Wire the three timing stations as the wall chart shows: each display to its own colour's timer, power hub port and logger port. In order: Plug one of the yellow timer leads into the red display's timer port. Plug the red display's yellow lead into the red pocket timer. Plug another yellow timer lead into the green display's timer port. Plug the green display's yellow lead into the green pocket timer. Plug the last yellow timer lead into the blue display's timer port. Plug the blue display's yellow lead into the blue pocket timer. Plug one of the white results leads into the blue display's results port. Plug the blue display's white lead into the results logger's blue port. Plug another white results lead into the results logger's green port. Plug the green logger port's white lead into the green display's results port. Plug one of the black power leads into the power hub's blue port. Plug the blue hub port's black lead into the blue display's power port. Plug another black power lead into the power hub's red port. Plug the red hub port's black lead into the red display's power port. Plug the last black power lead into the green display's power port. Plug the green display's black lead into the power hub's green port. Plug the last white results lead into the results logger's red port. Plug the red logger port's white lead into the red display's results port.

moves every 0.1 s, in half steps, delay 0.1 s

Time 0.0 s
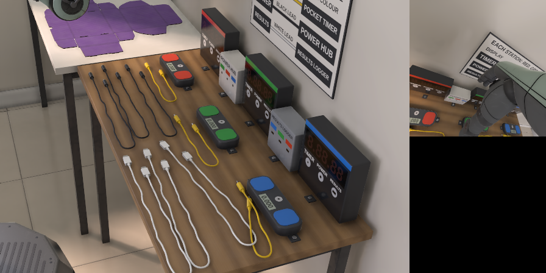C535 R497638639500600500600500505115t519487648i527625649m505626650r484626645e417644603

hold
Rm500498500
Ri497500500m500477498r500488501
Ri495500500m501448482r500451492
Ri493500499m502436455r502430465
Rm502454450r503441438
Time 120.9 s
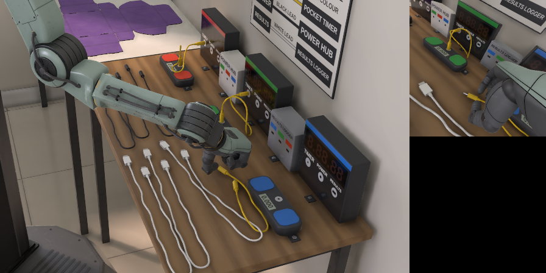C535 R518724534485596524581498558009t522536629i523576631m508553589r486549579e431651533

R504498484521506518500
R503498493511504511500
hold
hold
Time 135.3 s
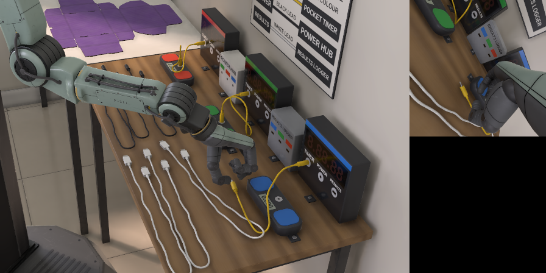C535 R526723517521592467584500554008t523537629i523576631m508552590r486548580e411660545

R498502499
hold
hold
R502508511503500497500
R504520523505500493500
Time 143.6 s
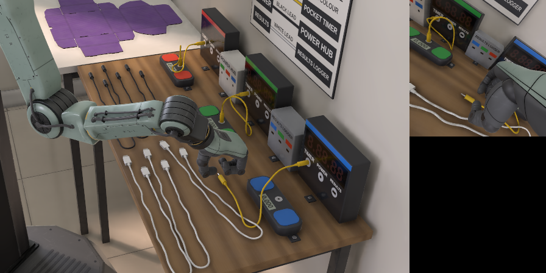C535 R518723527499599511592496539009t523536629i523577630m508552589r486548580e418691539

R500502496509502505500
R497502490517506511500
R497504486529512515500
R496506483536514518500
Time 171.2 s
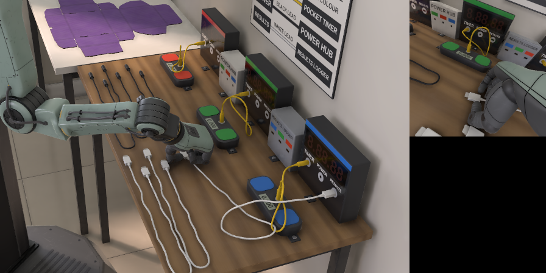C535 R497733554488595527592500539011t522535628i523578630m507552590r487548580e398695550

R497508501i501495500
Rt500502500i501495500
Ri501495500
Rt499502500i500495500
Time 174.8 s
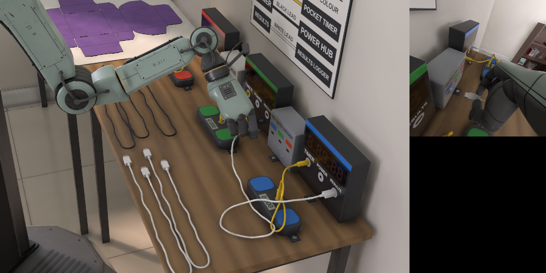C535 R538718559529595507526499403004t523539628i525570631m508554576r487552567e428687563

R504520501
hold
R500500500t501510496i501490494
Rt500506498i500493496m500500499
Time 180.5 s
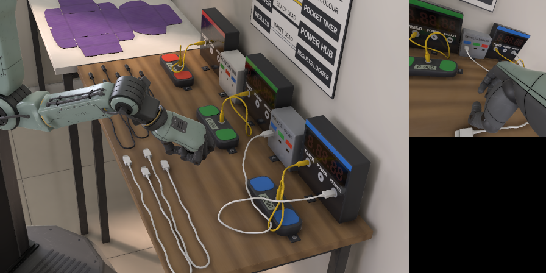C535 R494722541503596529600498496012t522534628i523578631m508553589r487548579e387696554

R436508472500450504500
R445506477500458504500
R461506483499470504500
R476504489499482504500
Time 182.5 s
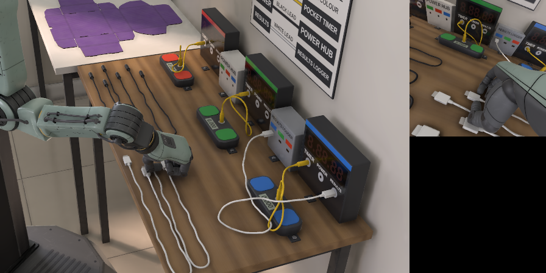C535 R484733541489596527595502531009t523536629i524574631m508553589r487548579e390696553

Ri500495500
Ri500495500
Rt499504500i501495500
Rt499501499i500498499
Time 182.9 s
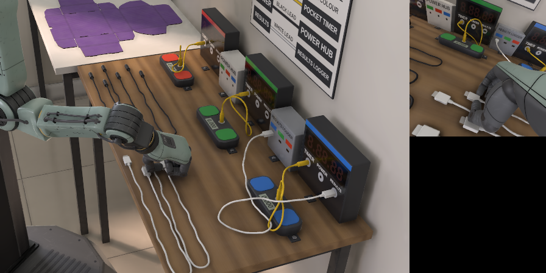C535 R484733542489596527595502530005t523537629i524569631m508553589r487548579e390696553

Rt500505498i501496497m500500497r500500498
Rt500509496i502492495m500499496r500500496
R497506501t500510496
R497498501t500511496i502490495m500500496r500500497
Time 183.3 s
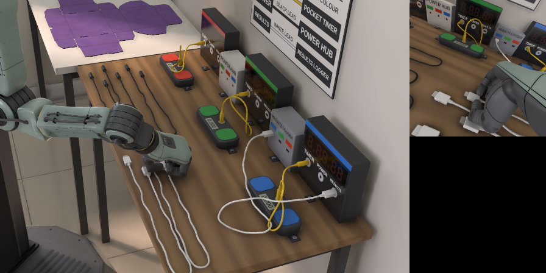C535 R484733542489596527595502531003t523538628i525569630m508552586r487549576e389696553

R497490501m500500496r500500497
R499478502t501509497i501491495m500500496r500500497
R500478500t500505499i500493497m500500496r500501497
R500488500t500504499i500494497m500500496r500501497
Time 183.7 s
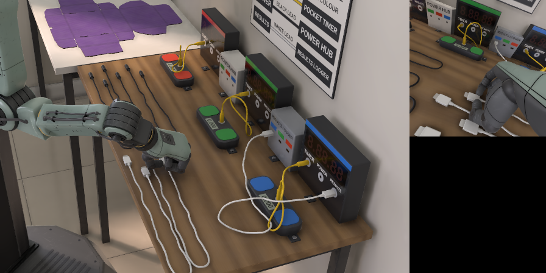C535 R484730542490596528595501530003t523539628i525569631m508552581r487549572e389696553

Rm500500496r500501497
R500500500i501495497m500501497r500501497
Rt501505498
R500492500i501494497m500502498r500501498
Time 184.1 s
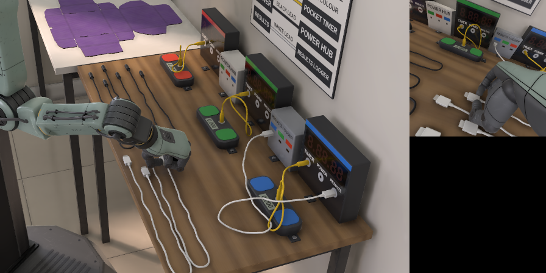C535 R484729542491596528595501530004t523538629i524569631m508553577r487550569e389696553

R502476501500502500500m500501499r500502499
R513466500500510500500
R531468503500526500500
R549472506500540500500
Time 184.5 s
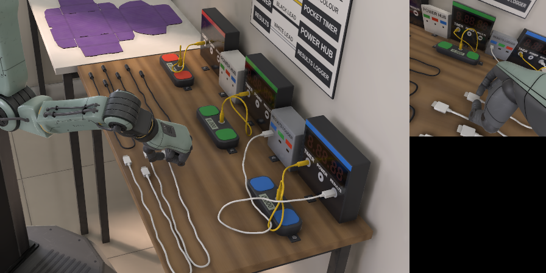C535 R488723542493596528598501521004t523538629i524569631m508554576r487552568e390696553

R563478509500552500500t501507497i502493496
R569482509500558500500t501508496i502491495
R569484509500558500500t501510496i502490495
R569484509501558498500t501511496i501489494
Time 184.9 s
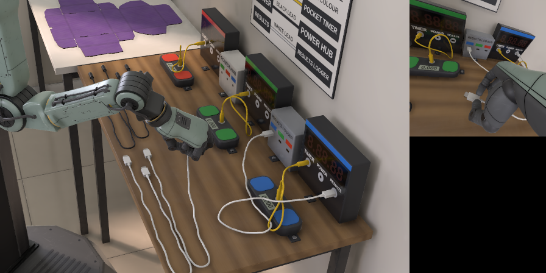C535 R503719544504596529598502479004t523538628i525569631m508554576r487552568e393696552

R567484508501558498500t501512495i502488493
R567484510498558499500
R569486511498558499500
R570484511498558499500
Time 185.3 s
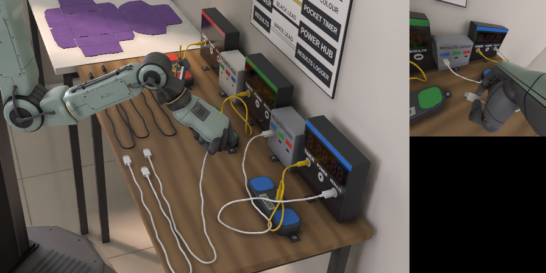C535 R518715546516595525579502439004t523539629i525569631m508554576r487552568e403695552

R573484510500560500500
R577484512500562500500
R572496514498556499500
R563518513498544499500
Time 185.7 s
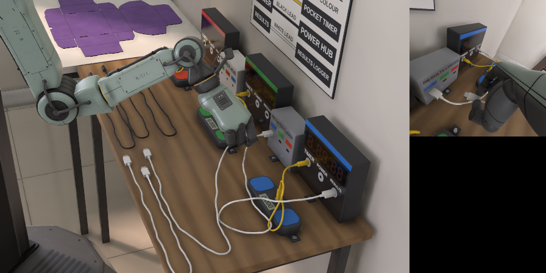C535 R535713548526595515544502410004t523539629i525569631m508554576r487552568e423690557

R545534511500528500500
R526538505500514500500
R510530502
R502514501
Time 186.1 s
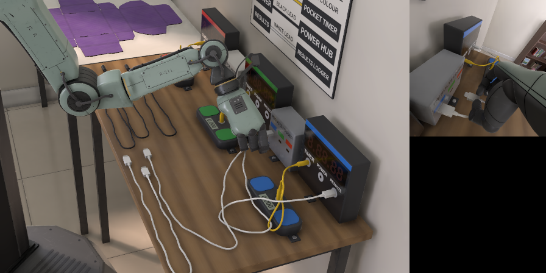C535 R542720549527596511532502405004t523539629i525569631m508554576r487552568e430687559

R499502502t502510496i502490494
Rt502506498i501493496
Rt501505498i500494496
hold
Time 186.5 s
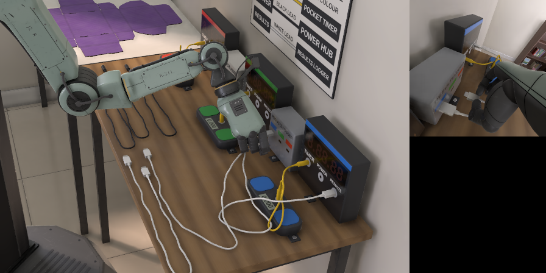C535 R542721550528595511532502405004t524538629i525569631m508554576r487552568e430687559

Ri501494497
R502500501
R513498505499498497500
R526494510499496497500
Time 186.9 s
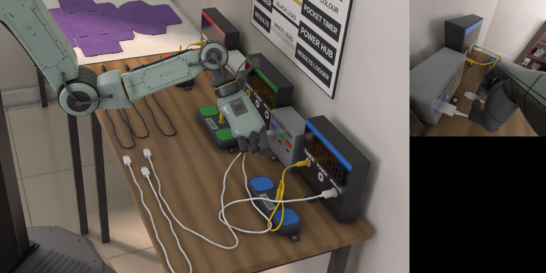C535 R543721550528595511532501405004t524538629i525569631m508554576r487552568e430687559

R527494512
R526496512498498499500
R521500508
R516498504
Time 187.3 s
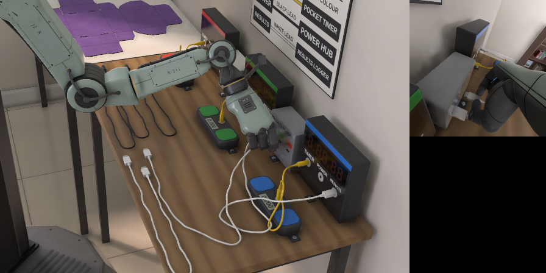C535 R549720552528595511534500406004t524538629i525569631m508554576r487552568e435685561

R507500503
hold
Rt501506498i501493496
Rt501507497i501492495
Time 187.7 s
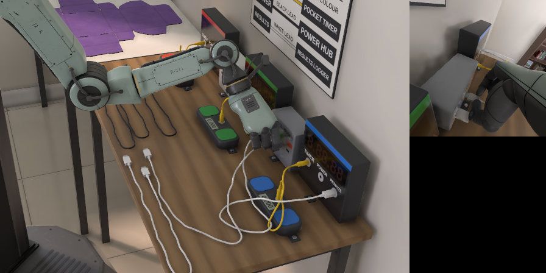C535 R550720553529595511534500406004t523538629i524569631m508554576r487552568e436684561

R502500501t502511495i502489493m500500501r500499500
R506498502504502501500t503519491i504482489m500499502r500499501
R507496503506504502500t504528484i506475482
R509496504506504502500t504529483i506474481m500500499
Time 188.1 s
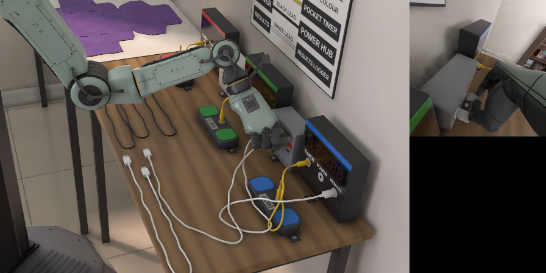C535 R550720553528595512533503405003t523539629i524569631m508553577r487551568e437684561

R513498505504504501500t505530482i507473480m500501499r500500499
R514498507499504497500i507472480
R515496510493504495500
R515496512487504495500
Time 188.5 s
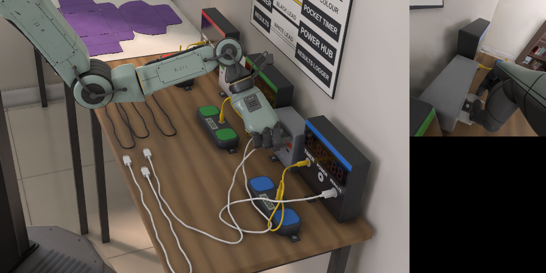C535 R551719553529595511529502404003t521539629i524569632m508554576r487551567e439683562

R515496512487502495500
R515498510
R514498509503500499500
R512498509508500501500
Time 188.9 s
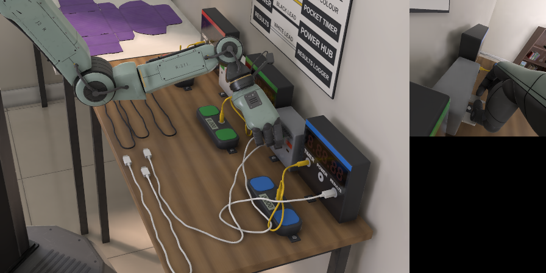C535 R552719554531595506528497404003t520540629i524570632m508554576r487551567e439682563

R514500507507500503500
R512500507504498501500
R509500505500496500500t506529481m500500499
hold
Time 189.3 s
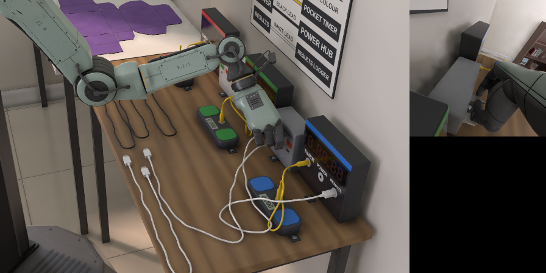C535 R553719554529595509529500404003t520540629i524570632m508554576r487551567e440682562

hold
Rt505523487i505477485
R504502506t502508496i502491496
R503502503t500499500i500501500
R499500502502496501500
R485496494502494501500t500498500
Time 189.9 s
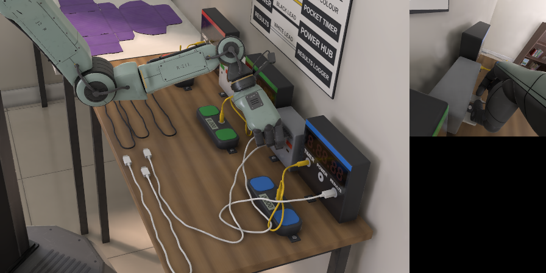C535 R553719554529595510530500405004t520540629i524570632m508554575r487551567e440682562

R471492485500492500500t500499500
R458494482500482500500t500498500i499502500m500500502r500499501
R444498485500472500500t501496500i499506499m500499507r500498506
R428504488500460500500t502493500i499508499m500498509r500497508
